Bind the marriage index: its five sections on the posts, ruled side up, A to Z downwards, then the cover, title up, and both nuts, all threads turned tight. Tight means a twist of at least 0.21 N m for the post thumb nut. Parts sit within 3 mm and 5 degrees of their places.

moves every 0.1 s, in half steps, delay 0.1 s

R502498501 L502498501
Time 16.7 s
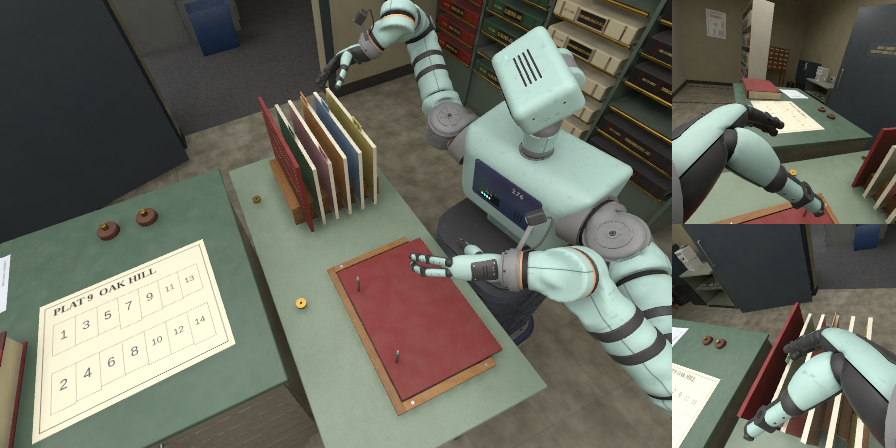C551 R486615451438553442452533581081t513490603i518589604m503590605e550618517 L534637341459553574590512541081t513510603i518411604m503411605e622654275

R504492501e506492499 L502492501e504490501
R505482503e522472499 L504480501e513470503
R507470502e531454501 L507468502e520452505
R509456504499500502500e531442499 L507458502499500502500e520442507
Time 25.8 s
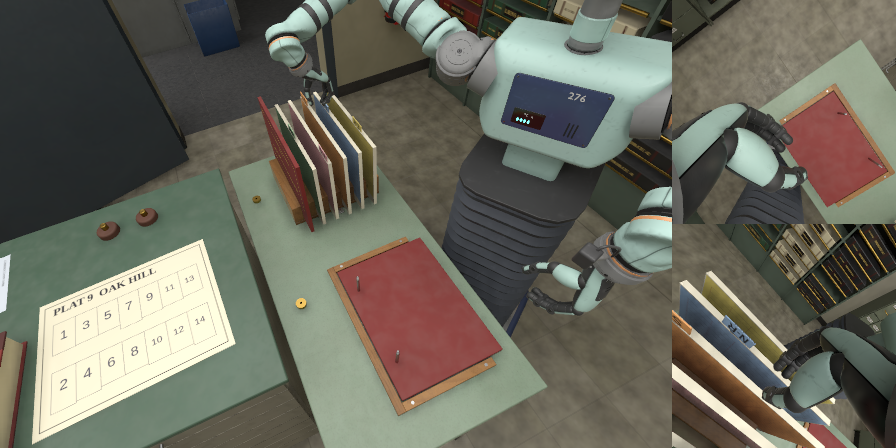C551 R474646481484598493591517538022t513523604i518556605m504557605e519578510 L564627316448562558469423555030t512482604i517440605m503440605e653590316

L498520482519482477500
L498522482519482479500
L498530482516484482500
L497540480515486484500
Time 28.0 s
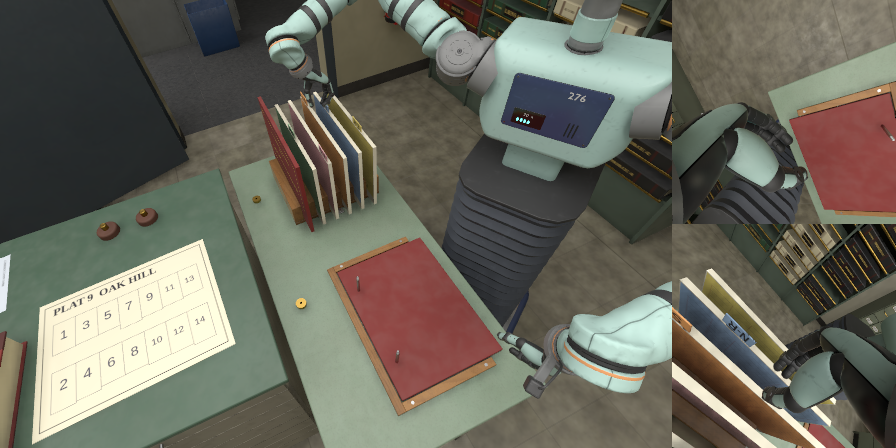C551 R474647481485599493591516539022t513523604i518556605m504557605e519579510 L561656305452562562437426525030t512482604i517440605m503440605e633604318

R501546498505500486500
R501558498507500486500
R502564500507500486500
R504562499504500491500
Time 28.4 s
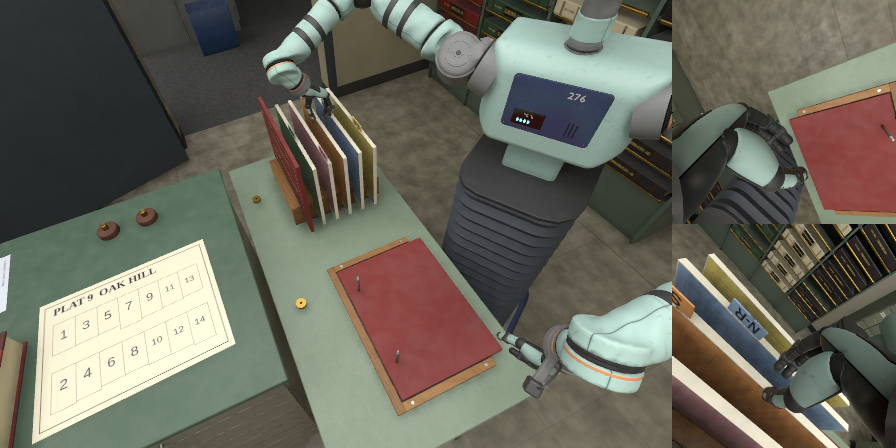C551 R474659481496600498592505539022t513523604i518556605m504557605e512584506 L560657305452562562437426525030t512482604i517440605m503440605e633604318

R504556501503500495500
R504544501 L506496500
R506534500
R506522500
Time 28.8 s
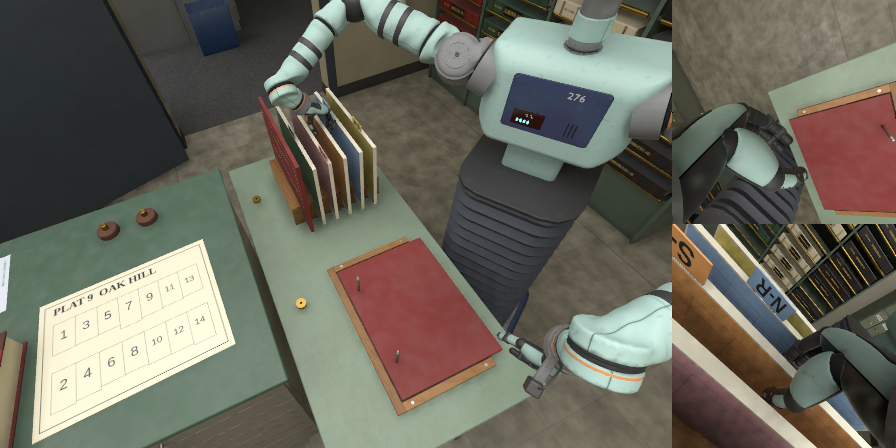C551 R474671481500600500592500539022t513523604i518556605m504557605e506591503 L561656305452562562437426525030t512482604i517440605m503440605e634604318

R504510501
R502502501
hold
R504496501
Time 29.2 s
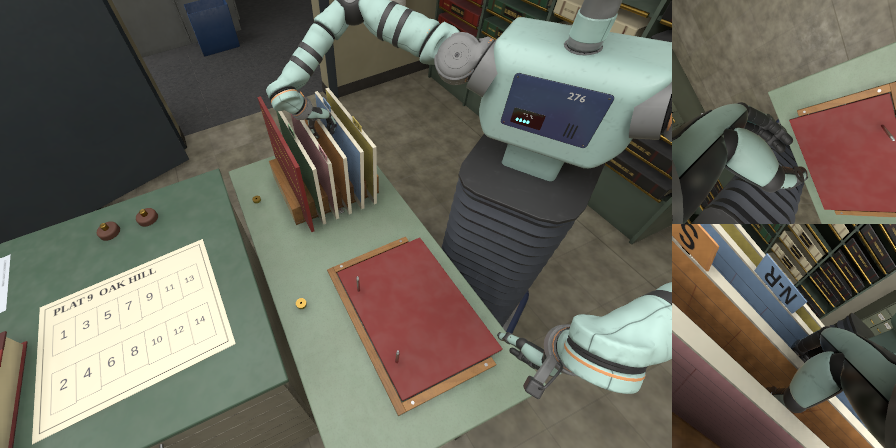C551 R475674481500600500592500539022t513523604i518556605m504557605e506592502 L561656305452562562437426525030t512482604i517440605m503440605e634604318

Rt500503500i500498500m500498500
Rt500505500i500495500m500496500
Rt500505500
Rt500504500i500495500m500496500
Rt500504500i500495500m500496500
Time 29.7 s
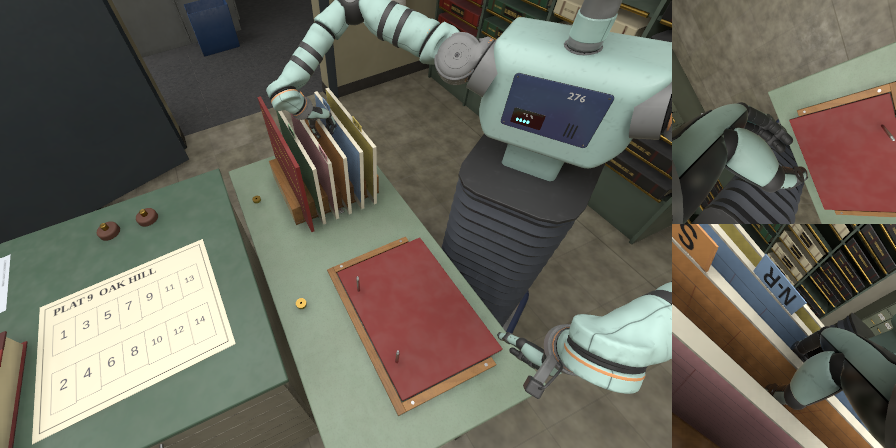C551 R475674481500600500592500539013t513527604i518552605m504553605e506592502 L561656305452562562437426525030t512482604i517440605m503440605e634604318

Rt500504500i500495500m500496500
Rt500504500i500498500m500496500
Rt500499500i500500499m500495500
Rt500507498i500494498m500499499
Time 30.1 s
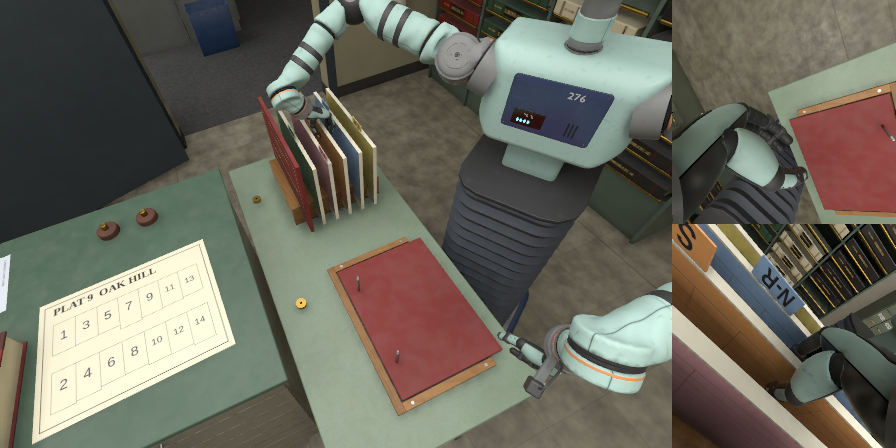C551 R475674481500600500592500539009t513528605i518549606m504549605e506592503 L561656305452562562437426525030t512482604i517440605m503440605e634604318

Rt502520492i499486495m500495497
Rt504531484i499480491m500492495
Rt504532483i498479490m500491495
Ri499478489m501490495
R504492499
R504484499
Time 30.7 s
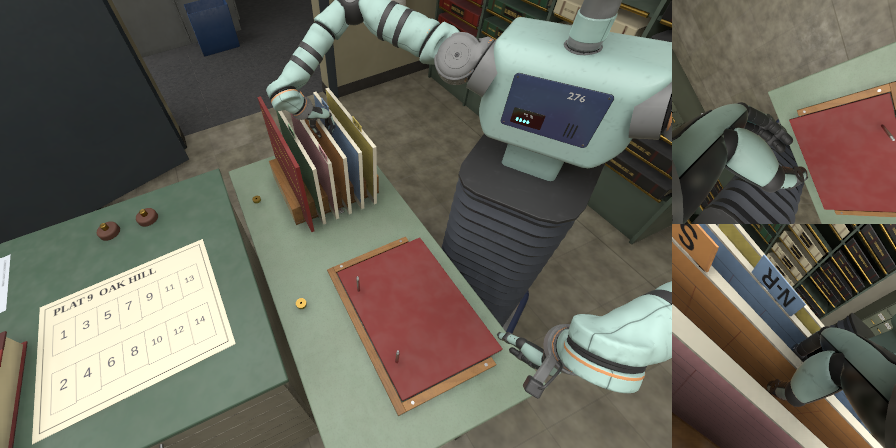C551 R475674481500600500592500539005t513531604i518548605m503549605e506592502 L561656305452562562437426525030t512482604i517440605m503440605e634604318

R504468499
R504452499
R507430496
R510418491
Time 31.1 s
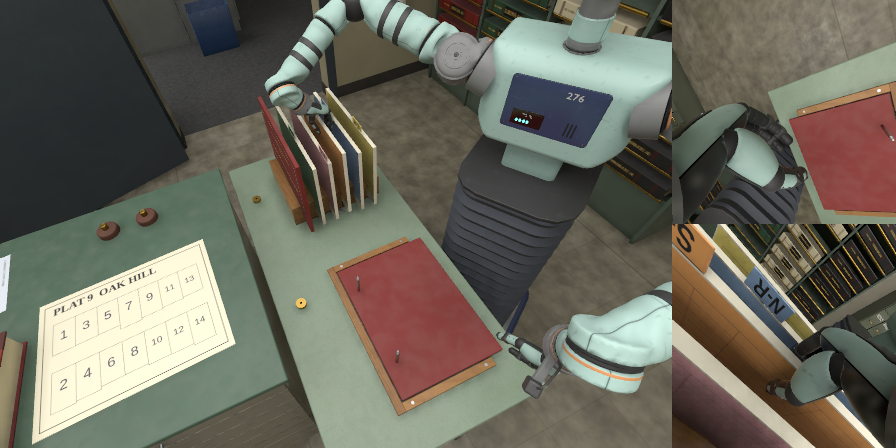C551 R475669481500600500592500540005t513531604i517548605m504549605e507590503 L560656305452562562437426525030t512482604i517440605m503440605e634604318

R512420483
R516426471
R521438452
R530454437
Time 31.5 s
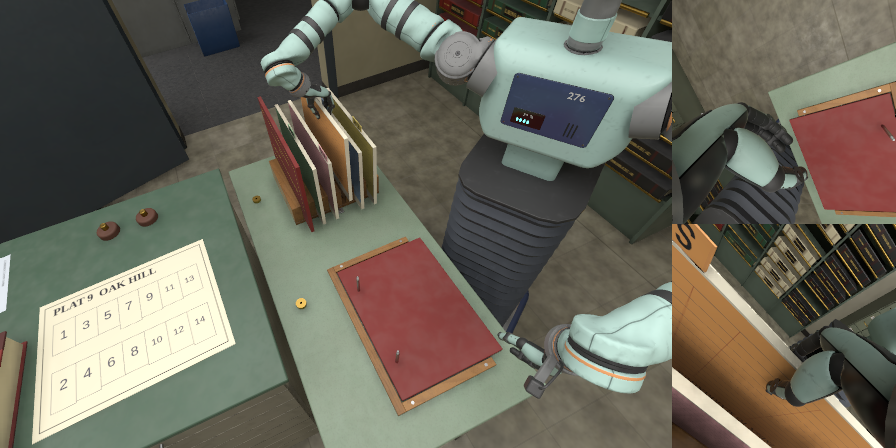C551 R477653477499600500592501539005t513531604i517548605m504549605e511584505 L561656305452562562437426525030t512482604i517440605m503440605e634604318

R533470432
R531480435
R525486451
R519490469
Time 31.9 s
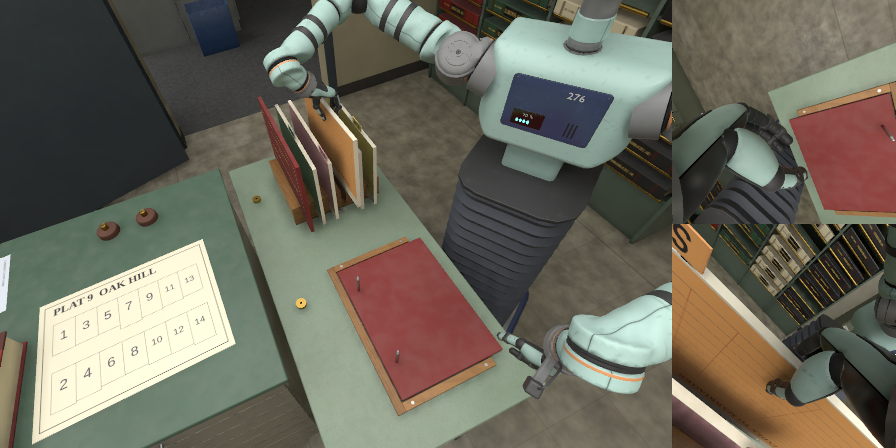C551 R482647462499600500592501540005t513531604i517548605m504549605e508586503 L560657305452562562437426525030t512482604i517440605m503440605e634604318

R513492485
hold
hold
hold
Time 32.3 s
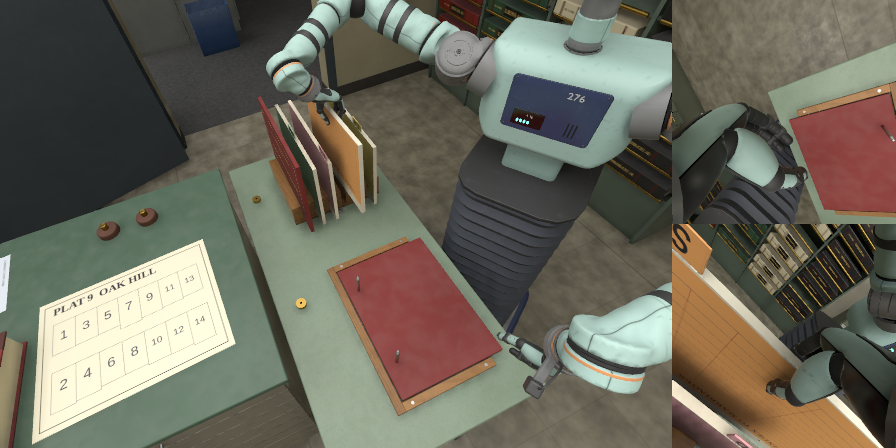C551 R484646458500600500592500539005t513531604i517548605m504549605e507587502 L560656305452562562437426525030t512482604i517440605m503440605e634604318

hold
hold
L504498501
R506494500
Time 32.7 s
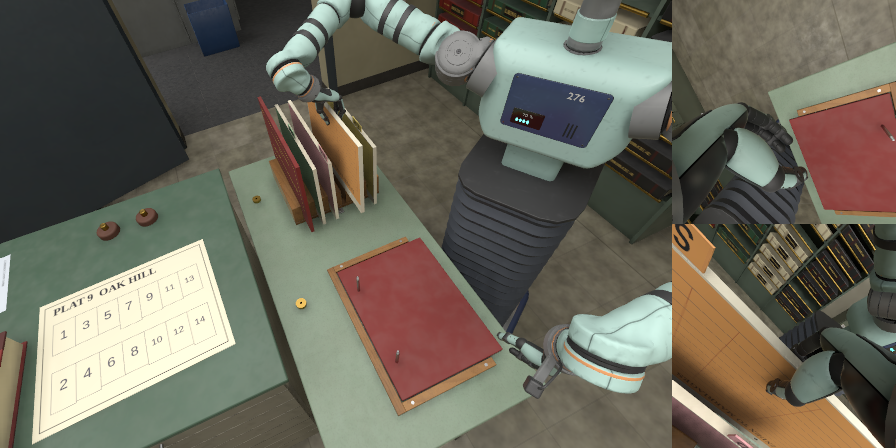C551 R484646458500600500592500539005t513531604i517548605m504549605e507587502 L561656305452562562437426525030t512482604i517440605m503440605e634604318

hold
hold
hold
R510492489
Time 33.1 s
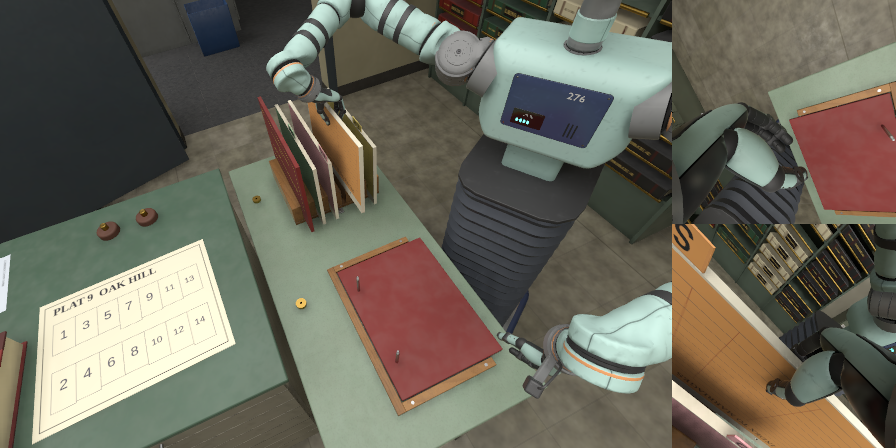C551 R485646458500600500592500539005t513531604i517548605m504549605e507587502 L560657305452562562437426525030t512482604i517440605m503440605e634604318

R516492473
R523492453
R530492437
R538492421e467526459
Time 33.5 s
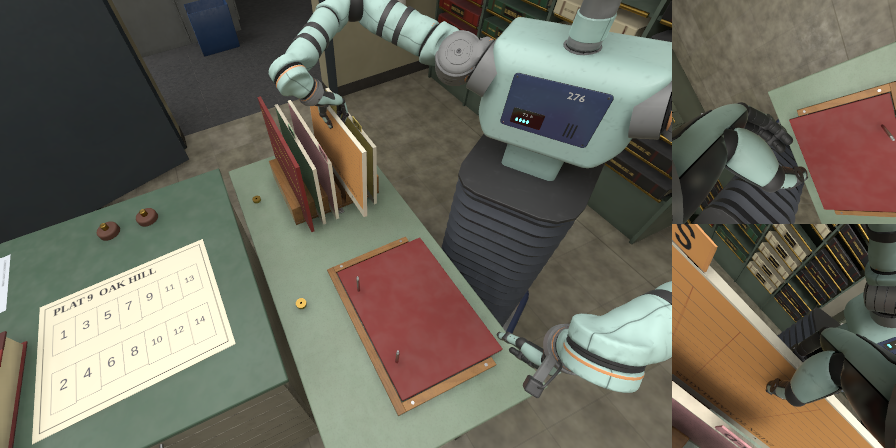C551 R487646452500600500592500539005t513531604i517548605m504549605e505590500 L561656305452562562437426525030t512482604i517440605m503440605e634604318

R543492409
R544492405
R544492405
R545490406
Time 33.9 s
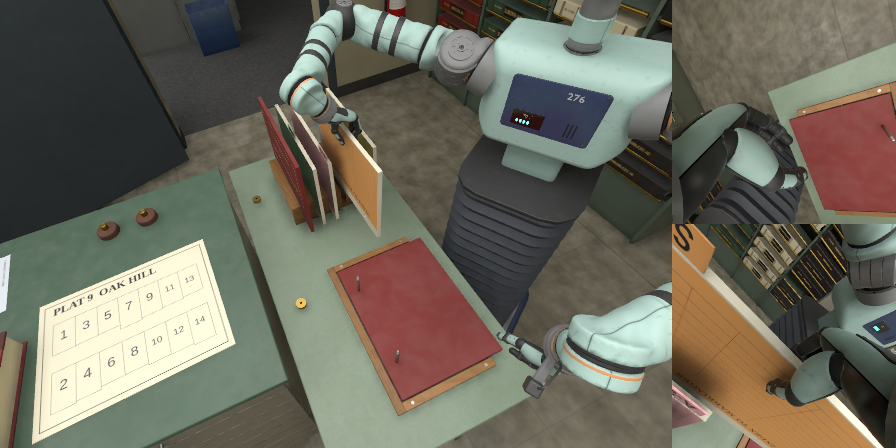C551 R495646433499600501592500540005t513531604i517548605m504549605e497596489 L560657305452562562437426525030t512482604i517440605m503440605e634604318

R545490406
R544492405
R542492405
R540494405497502503500
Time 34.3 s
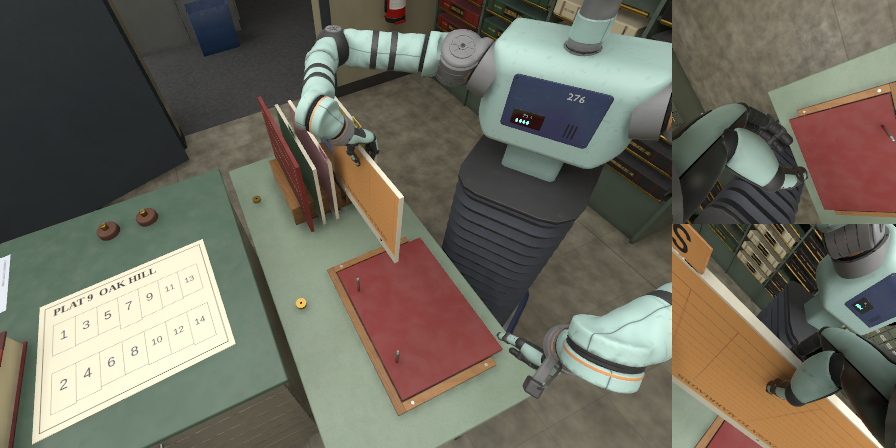C551 R504646411500600501592500540005t513531604i517548605m504549605e491604471 L560657305452562562437426525030t512482604i517440605m503440605e634604318

R536496405495502505500t505530484
R528498406493500512500
R521500408490500519500
R512502408489500523500
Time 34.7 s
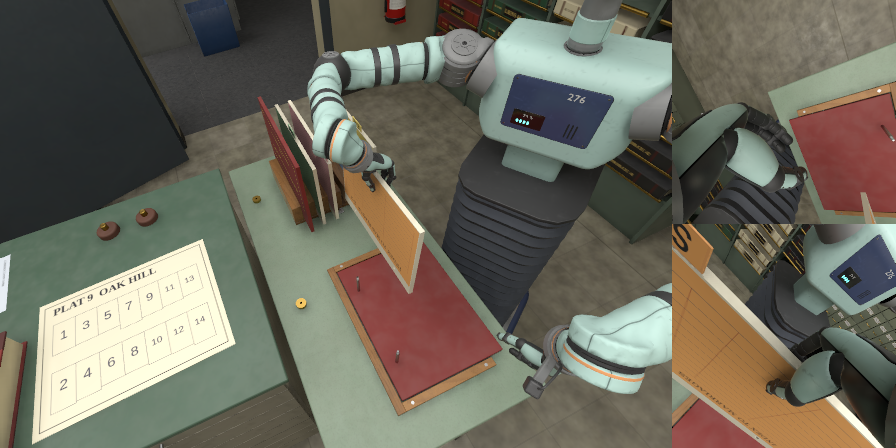C551 R511646390495600498592505539005t513531604i517548605m504549605e490609450 L560657305452562562437426525030t512482604i517440605m503440605e634604318

R506506408486500526500
R502508409484502529500
R503506411487502530500
R503508413487500530500
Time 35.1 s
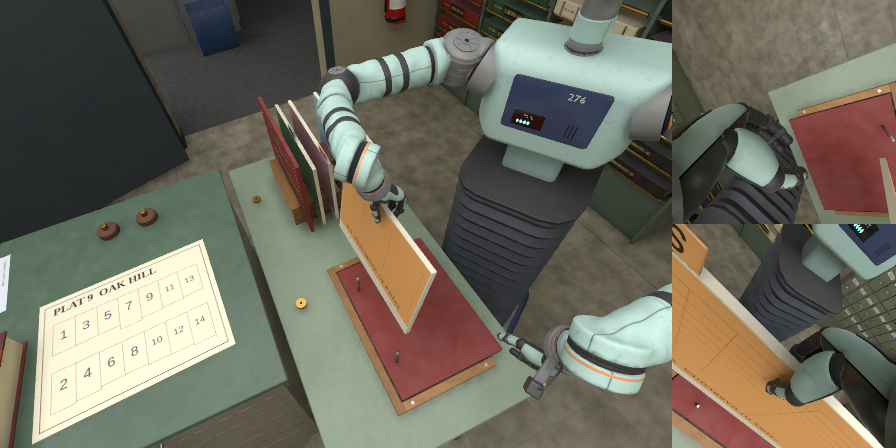C551 R512649369477597490589525537005t513530604i517548605m504549605e495609433 L561657305452562562437426525030t512482604i517440605m503440605e634603318

R503512419486500528500
R503520435487500524500
R503528454490500519500
R504540474493500512500
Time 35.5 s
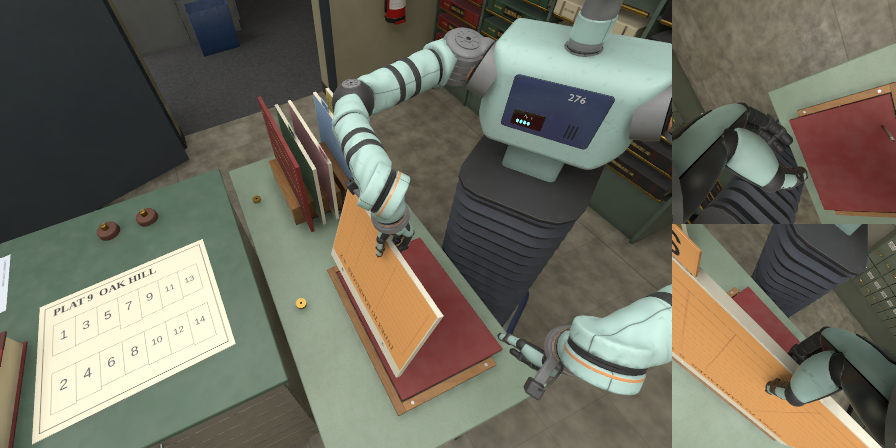C551 R512654351459590484583544534005t513530604i517548605m504548604e502609419 L561657304452562562437426525030t512482604i517440605m503440605e634603318

R506548492494500508500
R514546505496498507500
R521542511496500509500
R531536515495500512500
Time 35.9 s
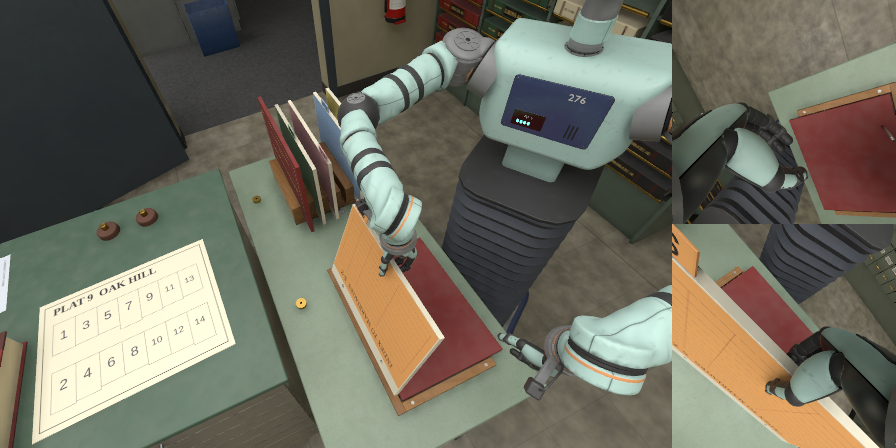C551 R513665347453586481580551533005t513530604i517548605m504548604e504615416 L561657304452562562437426525030t512482604i517440605m503440605e634603318

R537528518493500512500
R542524519493500514500
R544524518494500518500
R542526519491500523500e507526496
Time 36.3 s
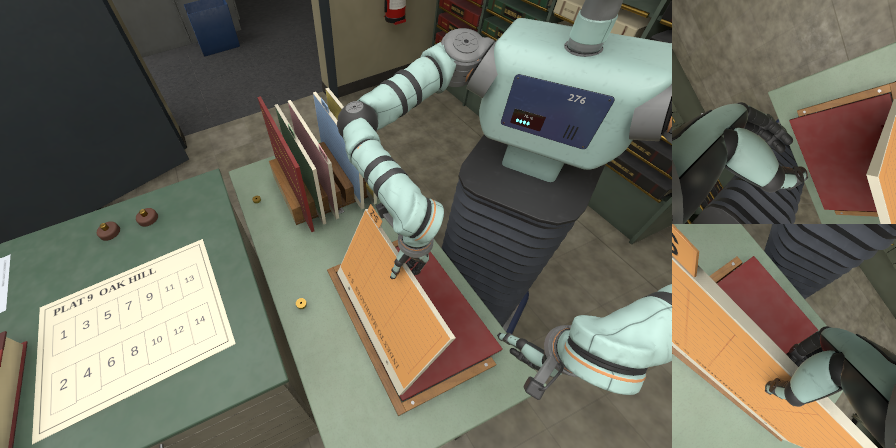C551 R520673350446581477575559531005t513530604i517548605m504548604e503620418 L561657304452562562437426525030t512482604i517440605m503440605e634603318

R542528519490500525500e511528493
R542528519488500528500e513516486
R540528519487500530500e516500480
R541530517487500532500e521488468
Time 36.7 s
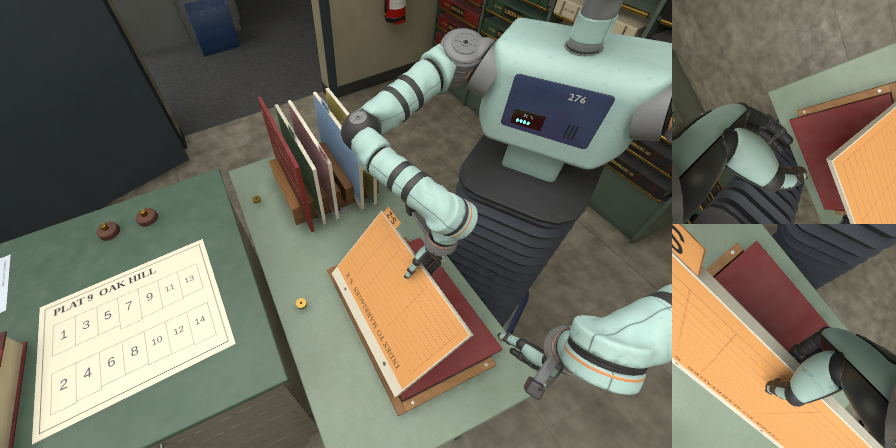C551 R528680353431567472562574525005t513530604i517548605m504548604e505625417 L561657304452562562437426525030t512482604i517440605m503440605e634603318

R539530517487500532500e529478458
R539532517486500534500e539476449
R539530517486500534500e550480444
R535526516489500530500e555486447
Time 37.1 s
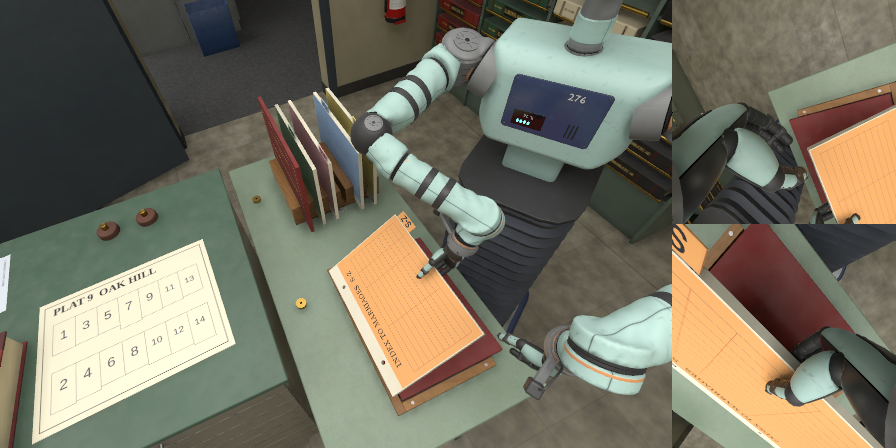C551 R535687356417544465541590516005t513530604i517548605m504548604e511621408 L561657304452562562437426525030t512482604i517440605m503440605e634603318

R528522514492500525500i498477488e554492454
R519516512494500518500e541498467
R512508507495500512500e530498478
R507502504e514498490
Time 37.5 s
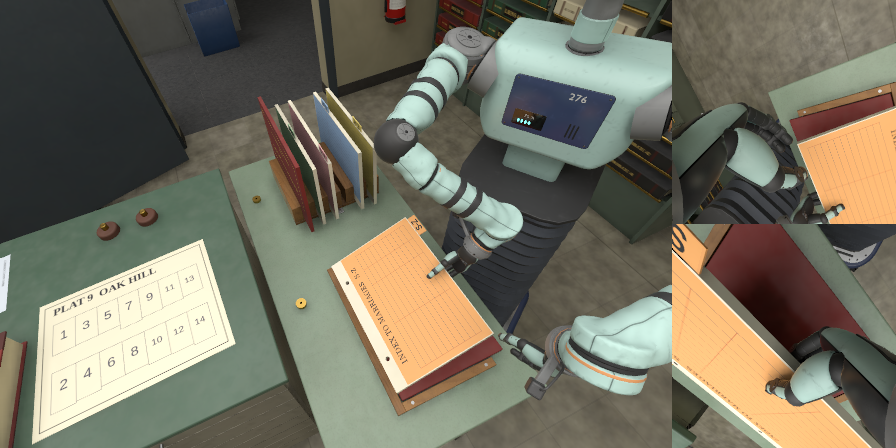C551 R541693359411525462523597510005t514530604i519547605m504548604e522619398 L561657304452562562437426525030t512482604i517440605m503440605e634604318

R503496503e505500497
hold
hold
hold
hold
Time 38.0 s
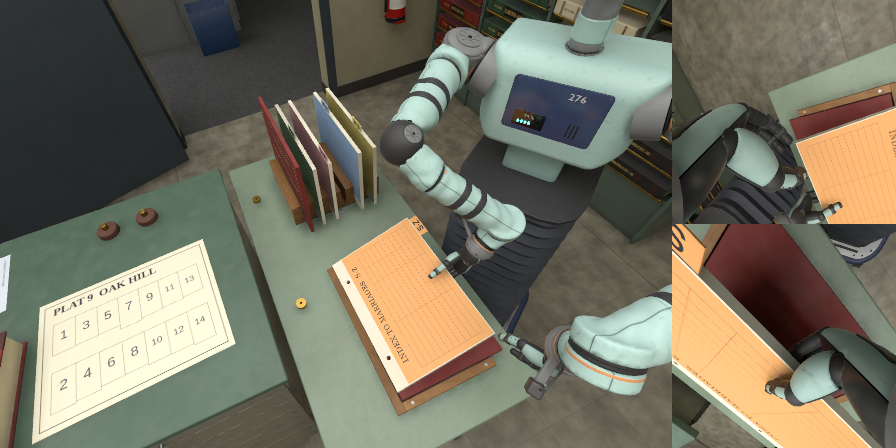C551 R542693359410522462521597508005t514530604i519547605m504548604e524619397 L561657304452562562437426525030t512482604i517440605m503440605e634603318

R499496504
R498496507
hold
Ri497478488m499491496
hold
